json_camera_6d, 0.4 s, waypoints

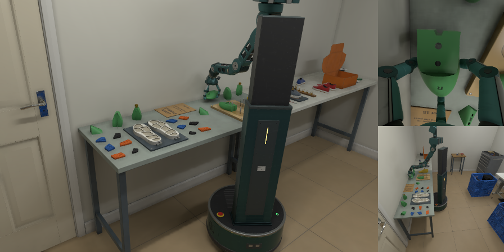R 165 -233 2271, -3 91 42, 32 40 -86, 100, tips 0 -56 152, 41 24 153, -61 35 153. Base. Camera 776, 3 -91 -42
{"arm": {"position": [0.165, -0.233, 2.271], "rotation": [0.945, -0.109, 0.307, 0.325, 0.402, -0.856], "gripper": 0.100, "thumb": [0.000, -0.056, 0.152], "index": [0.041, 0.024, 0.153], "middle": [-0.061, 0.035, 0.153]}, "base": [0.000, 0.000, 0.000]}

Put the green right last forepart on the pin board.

{"arm": {"position": [0.238, -0.308, 2.266], "rotation": [0.999, 0.021, 0.033, 0.022, 0.417, -0.909], "gripper": 0.085, "thumb": [0.000, -0.040, 0.151], "index": [0.019, 0.009, 0.147], "middle": [-0.039, 0.020, 0.154]}, "base": [0.000, 0.000, 0.001]}
